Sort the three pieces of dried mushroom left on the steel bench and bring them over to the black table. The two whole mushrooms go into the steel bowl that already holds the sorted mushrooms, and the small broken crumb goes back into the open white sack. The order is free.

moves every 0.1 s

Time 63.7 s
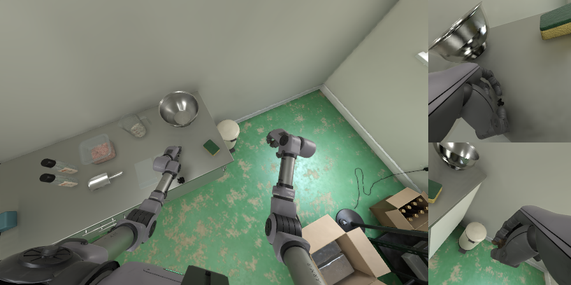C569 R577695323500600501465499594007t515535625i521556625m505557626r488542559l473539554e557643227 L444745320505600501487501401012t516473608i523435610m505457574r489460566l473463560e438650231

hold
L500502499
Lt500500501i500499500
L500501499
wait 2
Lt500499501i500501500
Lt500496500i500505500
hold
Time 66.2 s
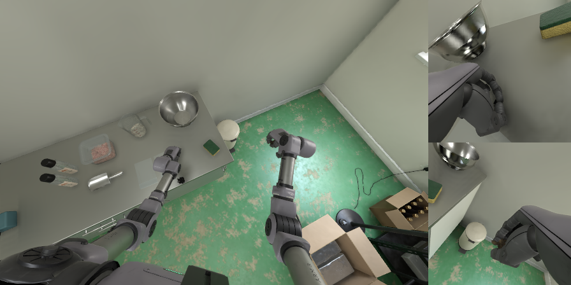C569 R577695323500600501465499594007t515535625i521556625m505557626r488542559l473539554e557643227 L444745320505600500487501401000t516463607i521449608m505456568r488459561l473462555e438650231

Lt500498500m500499498r500500498l500499498
Lt500498500
L500501500t500498500i500502499m500500498
Lt500498500r500499499
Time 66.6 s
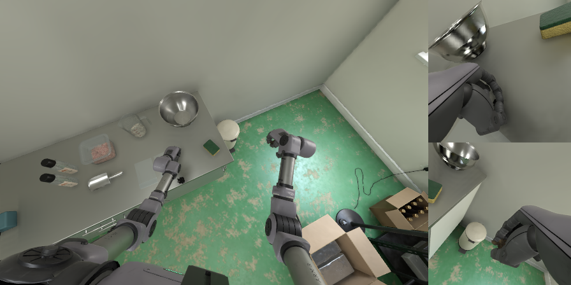C569 R577695323500600501465499594007t515535625i521556625m505557626r488542559l473539554e557643227 L444745320505600501487501401000t516462607i521450608m505456566r488459559l473461553e438650231

Lm500500499
hold
Ll500500499
hold
L500499500i500501500l500499500
L500497500t500504501i501494501m500501503r500501503l500501503
L500495500500499500500t499509502i501487502m500501507r500501505l500501505
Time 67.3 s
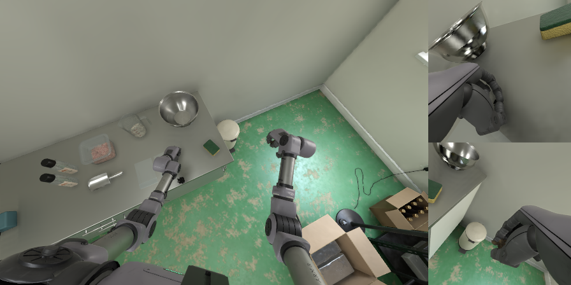C569 R577695323500600501465499594007t515535625i521556625m505557626r488542559l473539554e557643227 L444745320505600501488501401000t516463607i521447609m505457567r488458560l473461555e438650230

L499493500500495500500t499511502i501486501m500501508r500501506l500501505
L499493499500489500500m500500505r500501505l500501504
L498494499500485500500t500503500
L498495499501482499500
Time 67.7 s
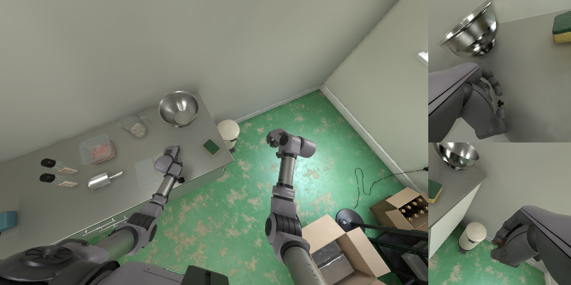C569 R577695323500600501465500594007t515535625i521556625m505557626r488542559l473539554e557643227 L443742320505600501504501400011t515472609i523435609m505457574r489460566l473462559e439651227

L497496499501481500500i500499500
L498498498500481500500
L498499500500482500500
L498499501501485500500
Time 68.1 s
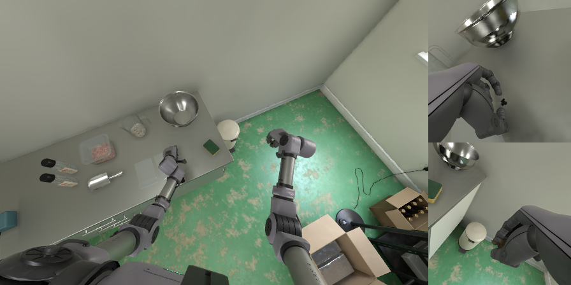C569 R577695323500600501465499594007t515535625i521556625m505557626r488542559l473539554e557643227 L442741320504600503530501404012t515472609i523434609m505457574r489460566l473462559e441651226

Rt499504498i500499499m500496498 L498500500500490500500
L499500499500494500500
hold
hold
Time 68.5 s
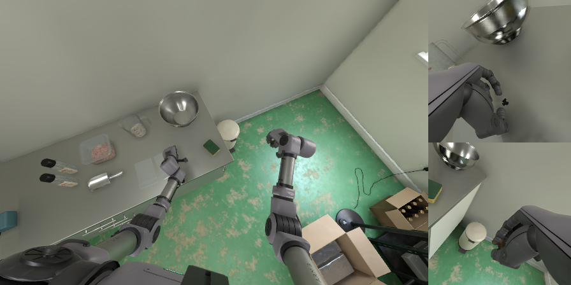C569 R577695323500600501465499594007t515535624i521556625m505557625r488542559l473539554e557643227 L442741320504600504537502407012t515472609i523434609m505457574r489460566l473462559e442651227

hold
L500500500500505500500
L500500501500511500500
L500499501500517500500
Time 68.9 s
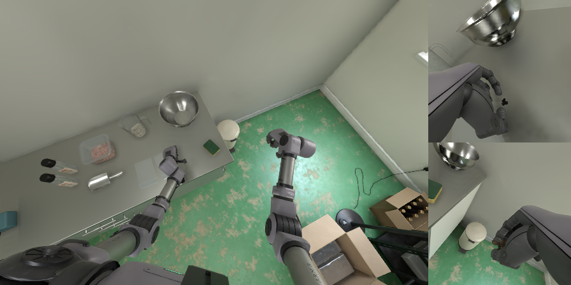C569 R577695323500600501465499594007t515535624i521556625m505557625r488542559l473539554e557643227 L442741320504600503527502404012t515472609i523434609m505457574r489460566l473462559e441651226

L500499502499519500500
L500500502499520500500
L500500503500520500500
L500500502500521500500
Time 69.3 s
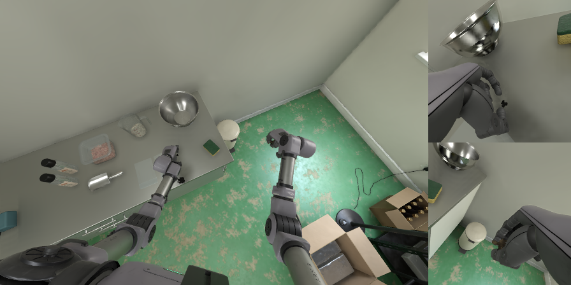C569 R577695323500600501465499594007t515535624i521556625m505557625r488542559l473539554e557643227 L442741320505600501499501400012t515472609i523434609m505457574r489460566l473462559e438651227

L499500501499521500500
L500499502499521500500
L500500501499521500500
L501500502499521500500
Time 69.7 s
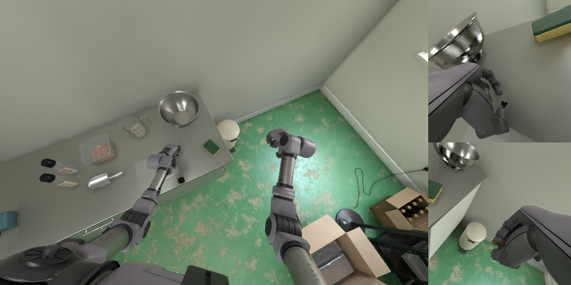C569 R577695323500600501465499594007t515535624i521556625m505557625r488542559l473539554e557643227 L442741321504600498469500405012t515472609i523434609m505457574r489460566l473462559e433650230

L500500502500521500500
Rt501505499i500499500 L500500502500520500500
L500502501499520500500
L501503502499520500500
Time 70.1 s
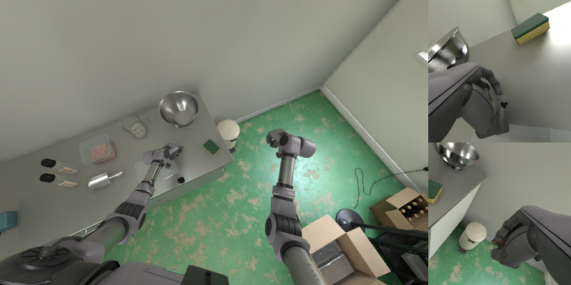C569 R577695323500600501465499594007t515535624i521556625m505557625r488542559l473539554e557643227 L442741322504600497443499418012t515472609i523434609m505457574r489460566l473462559e429648236

L500503502499519500500
L500504501499517500500
L500504501500514500500
L500504500500509500500
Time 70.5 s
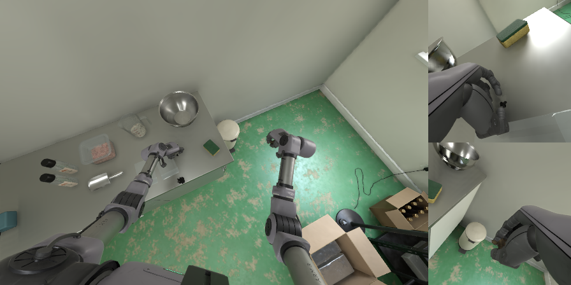C569 R577695323500600501465499594007t515535624i521557625m505557625r488542559l473539554e557643227 L442743322503600496426499432012t515472609i523434609m505457574r489460566l473462559e428646245

L500505500500505500500
L500505500
L500504500
hold
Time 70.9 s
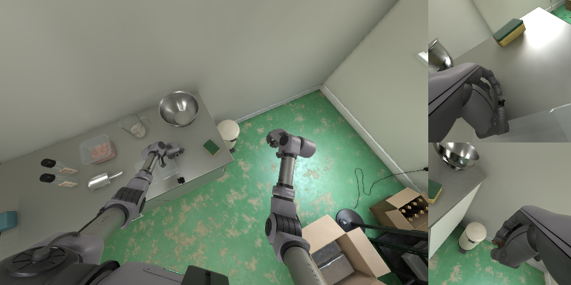C569 R577695323500600501465499594007t515535624i521557625m505557625r488542559l473539554e557643227 L442745322503600496424499435012t515472609i523434609m505457574r489460566l473462559e428645249

hold
L500500501
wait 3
L500501500
hold
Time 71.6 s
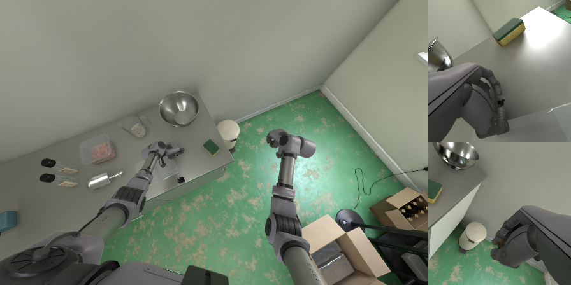C569 R577695323500600501465499594007t515535624i521557625m505557625r488542559l473539554e557643227 L442745322502600496424499434012t515472608i523434609m505457574r489460566l473462559e428644249

L500502500
Lt500501500
hold
Li500500501
L500501499
hold
Li500499501
Lt500499501i500501501
Lt500495500i500504500
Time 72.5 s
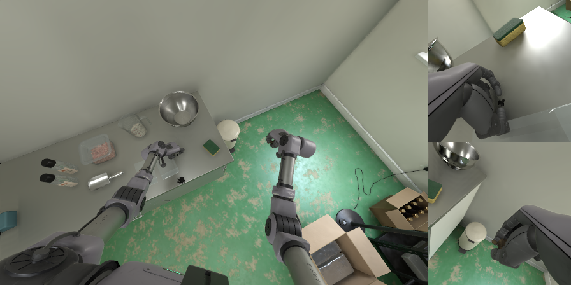C569 R577695323500600501465499594007t515535624i521557625m505557625r488542559l473539554e557643227 L442745322503600496424499435012t515473608i523435609m505457574r489460566l473462559e429644250

Li500505500
Li500505500
Lt500498500i500504500
Li500504500
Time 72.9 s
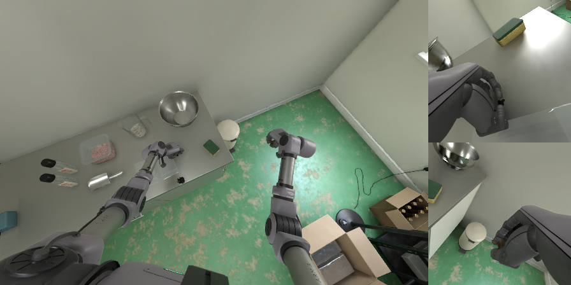C569 R577695323500600501465499594007t515535624i521557625m505557625r488542559l473539554e557643227 L442745322503600496424499435004t516468608i522441609m505457574r489460566l473462559e429644250

Lt500498500i500504500
Lt500497501i500504501
Lt500496501i500504501
Rt499504499 Lt500501500i500500501
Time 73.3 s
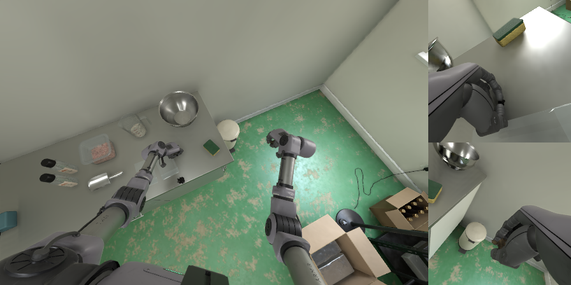C569 R577695323500600501465499594007t515535624i521557625m505557625r488542559l473539554e557643227 L442745322503600496424499435000t516466609i522446610m505457574r489460566l473462559e428644249

L500502499t500498499i500502499m500500499r500500499l500500499
Li500501498m500500497r500500497l500500498
Lt500497499i500503499l500500497
L500501499m500500497r500500497
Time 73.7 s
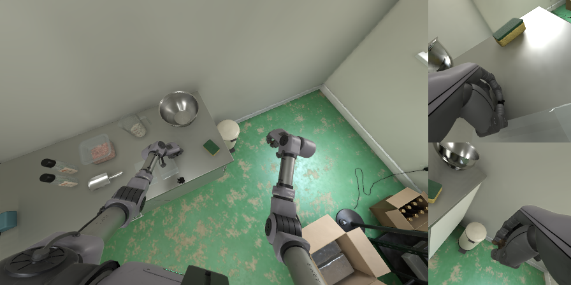C569 R577695323500600501465499594007t515535624i521556625m505557625r488542559l473539554e557643227 L442745322502600496424499435000t516466608i522446609m505457571r489460564l473462557e429644250

hold
Lm500499498r500499498l500499498
hold
L500500500
L500499499
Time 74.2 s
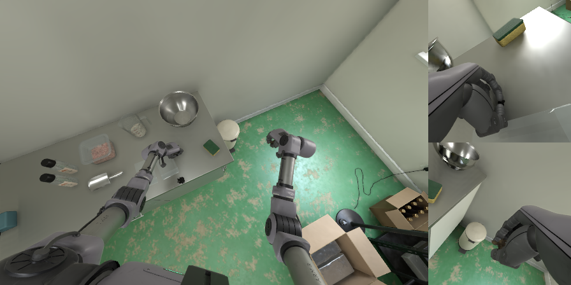C569 R577695323500600501465499594007t515535624i521556625m505557625r488542559l473539554e557643227 L442745322503600496424499434000t515466608i521446610m505456569r488459561l473462555e429644249

L500498499
L499496499
L499494500
L500493500r500500499
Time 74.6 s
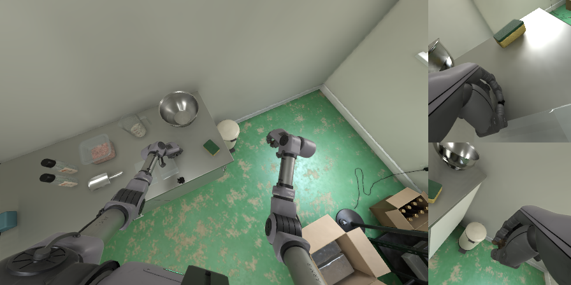C569 R577695323500600501465499594007t515535624i521556625m505557625r488542559l473539554e557643227 L442743322502600496424499434000t515466608i521446610m505456569r488459561l473462555e428645247

L500493501
hold
hold
L500500499
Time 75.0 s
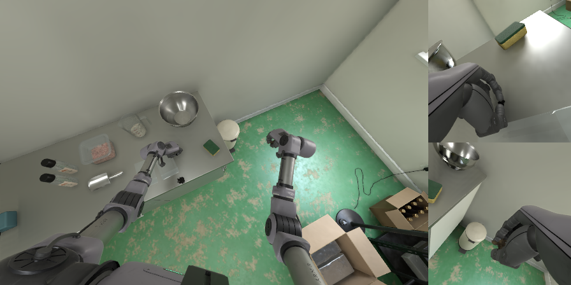C569 R577695323500600501465499594007t515535624i521556625m505557625r488542559l473539554e557643227 L442742322502600496424499435000t515466608i521446610m505456569r488459560l473462555e427645246

hold
hold
L500494500
L501486500t501497499i500502499r500500501
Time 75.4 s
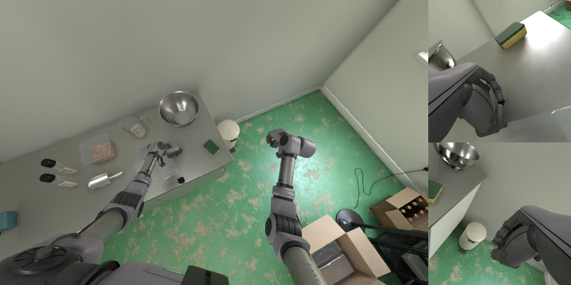C569 R577695323500600501465499594007t515535624i521556625m505557625r488542559l473539554e557643227 L442741322503600496425499434000t515466608i521446610m505456569r488459560l473462555e427646245

L503473500l500500501
L506463499t501498499m500501501
L515458495i500501499r500501501
L525457492501500500500l500500501
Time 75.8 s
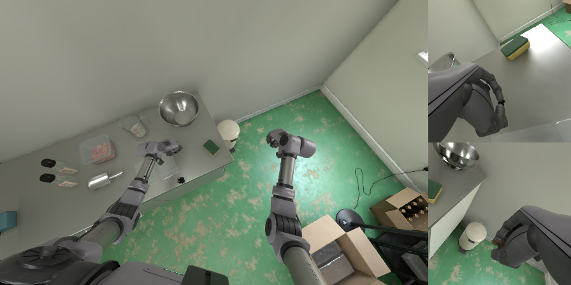C569 R577695323500600501465499594007t515535624i521556625m505557625r488542559l473539554e557643227 L445727321502600496424499434000t516466609i521446610m505457569r489459561l473462556e424648235

L532460490501500501500m500500501
L534461490501500501500r500500501
L534462490501500500500
L533462490501500500500
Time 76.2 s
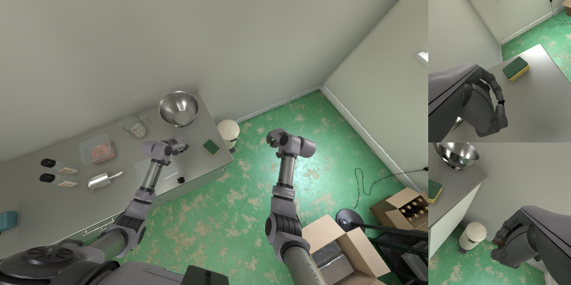C569 R577695323500600501465500594007t515535624i521556625m505557625r488542559l473539554e557643227 L458710317501600498425500434000t516466608i521446610m505457570r489459562l473462556e431650225

L533463490
L530467491501500501500
L522476494
Rt501505499 L514485496
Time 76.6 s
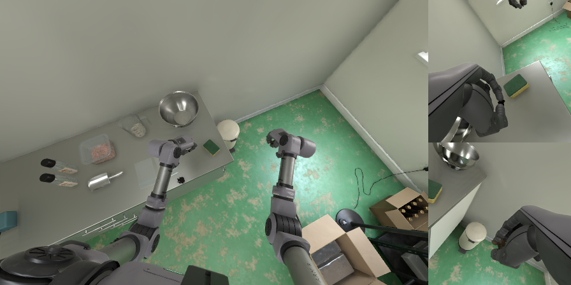C569 R577695323500600501465500594007t515535624i521556625m505557625r488542559l473539554e557643227 L470697313500600500425500434000t516466608i521446610m505457570r489459563l473462556e443651220

L506493499
L502498499
hold
hold
hold
